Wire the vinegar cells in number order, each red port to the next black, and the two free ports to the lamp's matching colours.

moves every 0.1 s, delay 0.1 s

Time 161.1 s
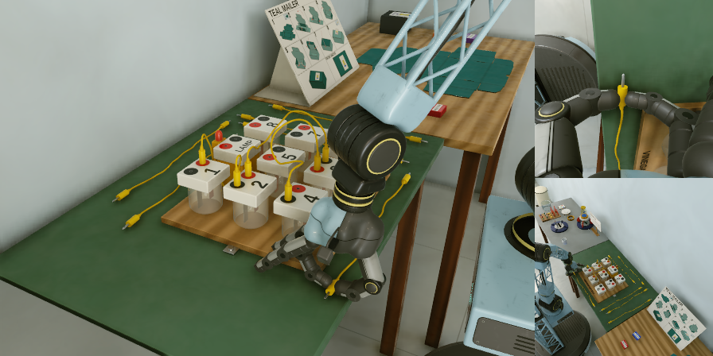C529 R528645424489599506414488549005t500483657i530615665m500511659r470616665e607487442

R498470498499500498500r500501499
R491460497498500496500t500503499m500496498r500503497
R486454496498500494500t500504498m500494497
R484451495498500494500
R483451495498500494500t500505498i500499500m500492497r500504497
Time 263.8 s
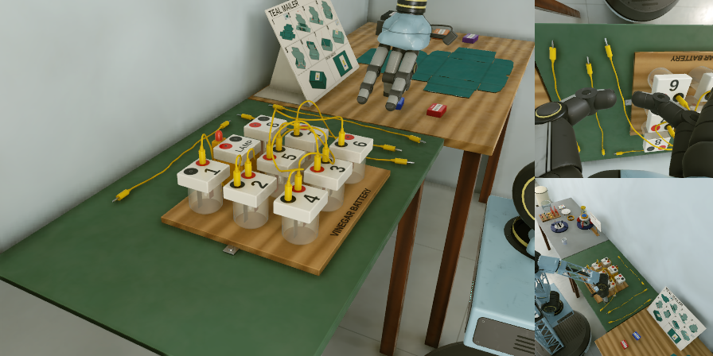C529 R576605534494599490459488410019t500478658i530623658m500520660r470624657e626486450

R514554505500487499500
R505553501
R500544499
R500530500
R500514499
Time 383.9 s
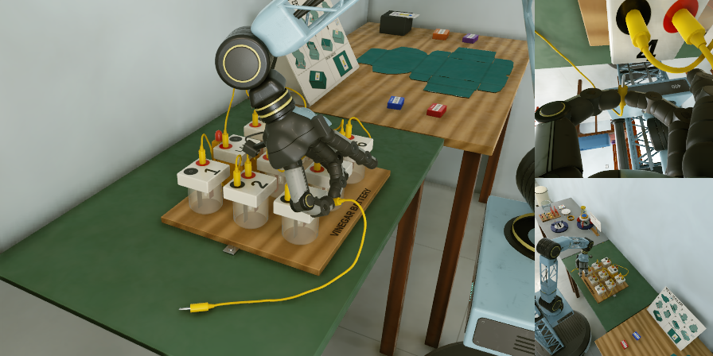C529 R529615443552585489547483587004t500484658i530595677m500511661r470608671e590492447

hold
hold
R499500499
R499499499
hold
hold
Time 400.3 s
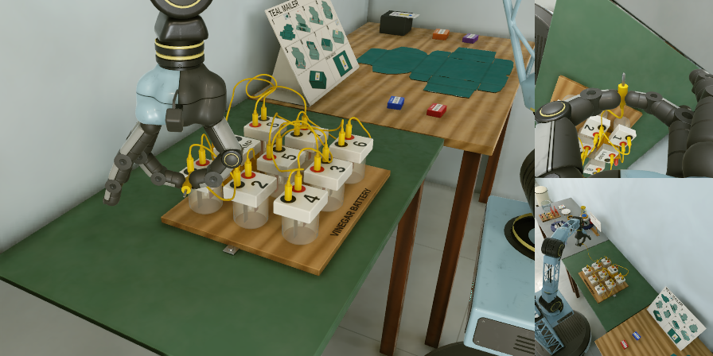C529 R473585418498600500400498495005t500484657i530597675m500511660r470597676e584494449

R491450536500487498500
R488457546500488499500
R486464551500488499500
R486467554501488499500
R486471556501489499500
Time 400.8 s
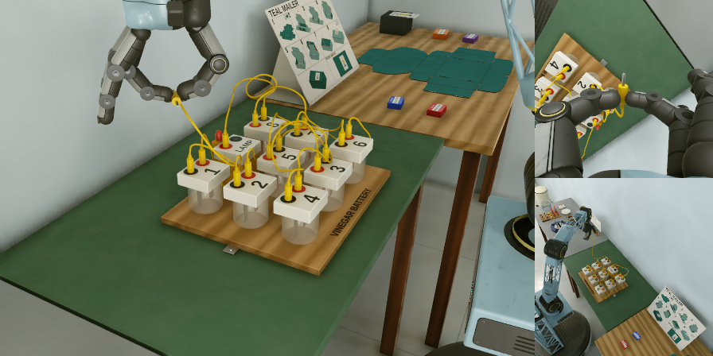C529 R468565438499600500403499475005t500484657i530595676m500511660r470595676e583494455

R485476558500489500500
R484484561500488500500
R484491562501488500500
R485500561503487501500
R488510561506486503500
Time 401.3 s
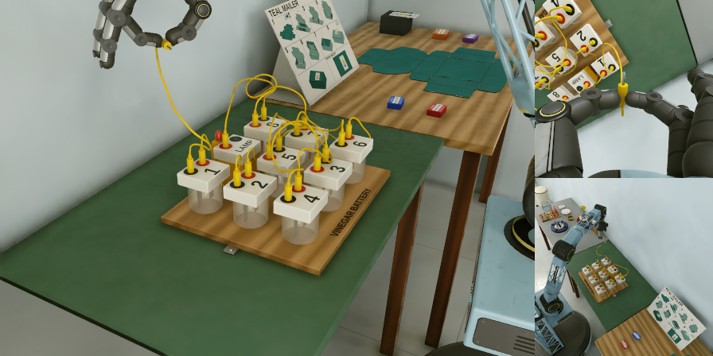C529 R460556472499600501412500453005t500484657i530595676m500511660r470595676e575499467

R492521553510484507500
R498533541514482511500
R504540530517482514500
R507543522517484515500
R507543517515485516500
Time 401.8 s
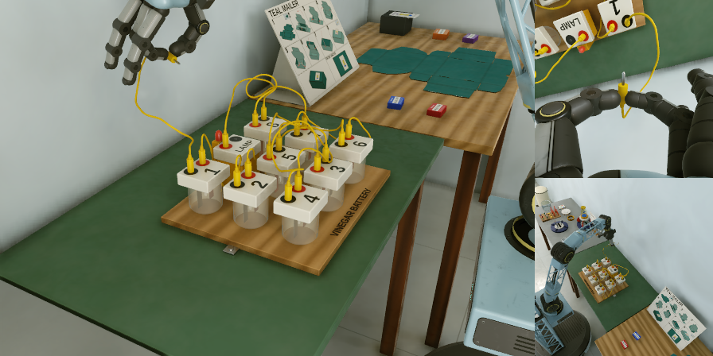C529 R458573493479596520430499429005t500484657i530595676m500511660r470595676e587494467

R506546513513487515500
R506554509509490512500
R504562504505494508500
R503564501502497504500
R502559499
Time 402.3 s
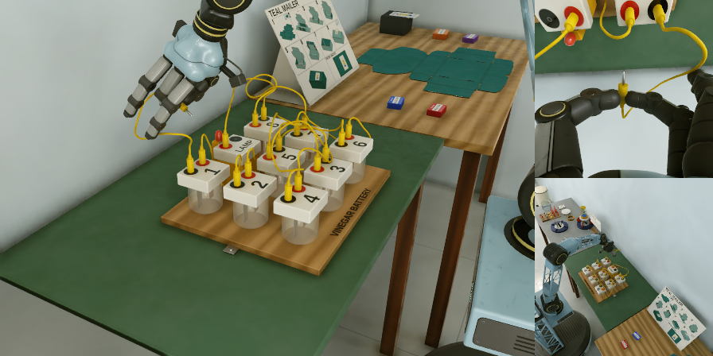C529 R459601498459587528442499419005t500484657i530595676m500511660r470595676e591493464

R501547498e483507509
R501531498e487505507
R501514499e494502503
Re498501501
R500500500
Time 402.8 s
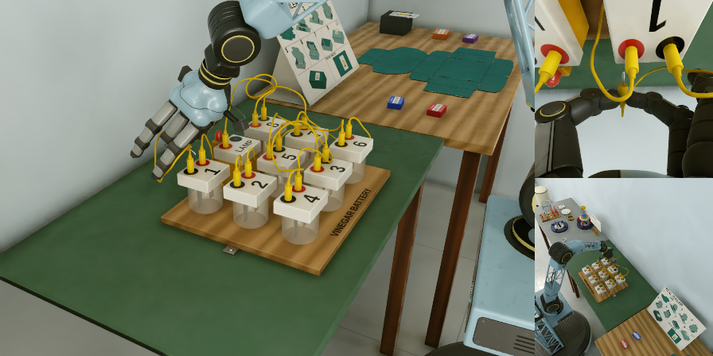C529 R459615498459587528442499418005t500484657i530595676m500511660r470595676e586495467

hold
hold
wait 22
R499508501
R499516501
R501515499
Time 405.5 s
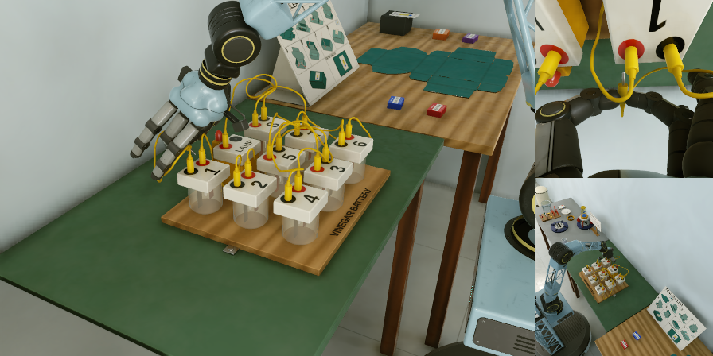C529 R459617498459587528442499418005t500484657i530595676m500511660r470595676e584496468

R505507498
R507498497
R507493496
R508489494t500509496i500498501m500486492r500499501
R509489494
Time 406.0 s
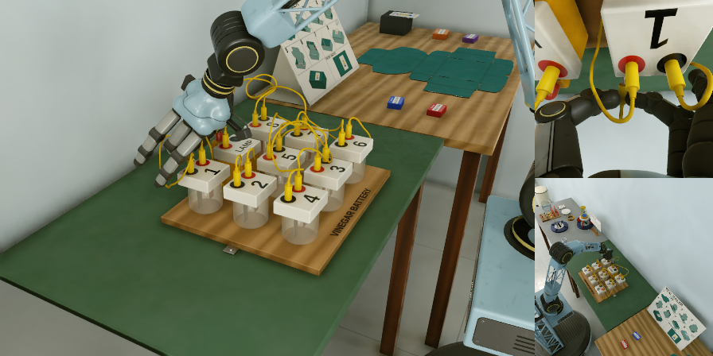C529 R461619497459587528442499419005t500484658i530596675m500512661r470595676e585495467

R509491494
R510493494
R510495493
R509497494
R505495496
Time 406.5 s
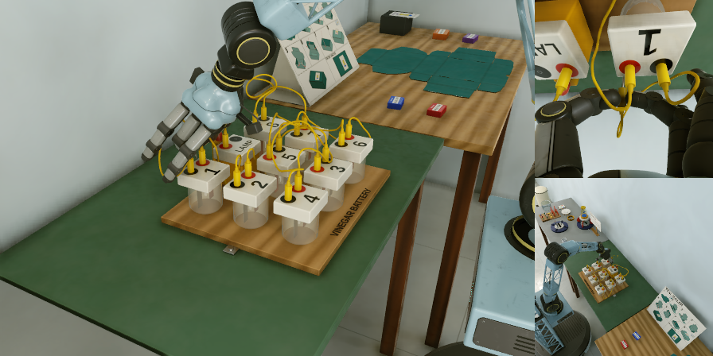C529 R466614493459587528442499418005t500484659i530594676m500512661r470594676e592492463

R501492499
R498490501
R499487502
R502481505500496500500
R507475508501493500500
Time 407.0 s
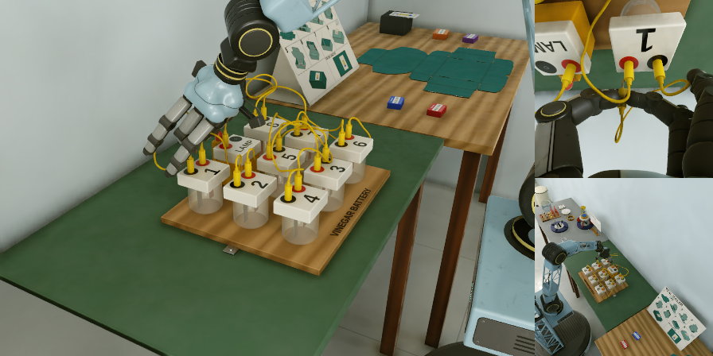C529 R467609493459587528443499418005t500484659i530594676m500512661r470594676e596491462

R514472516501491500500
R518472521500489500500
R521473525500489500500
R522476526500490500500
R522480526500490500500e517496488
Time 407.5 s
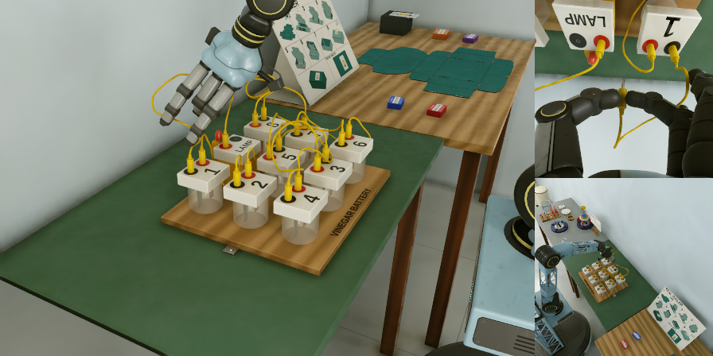C529 R475595502454586521458500409005t500484659i530595676m500512661r470594676e609488458

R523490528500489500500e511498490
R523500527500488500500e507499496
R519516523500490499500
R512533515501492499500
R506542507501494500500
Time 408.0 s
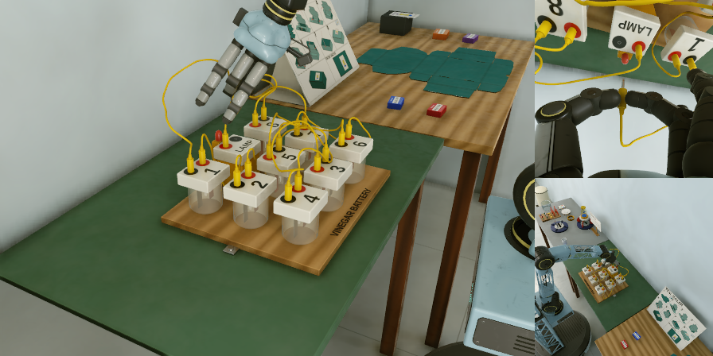C529 R486595515451587511476499403005t500484659i530594676m500512661r470594676e611487458

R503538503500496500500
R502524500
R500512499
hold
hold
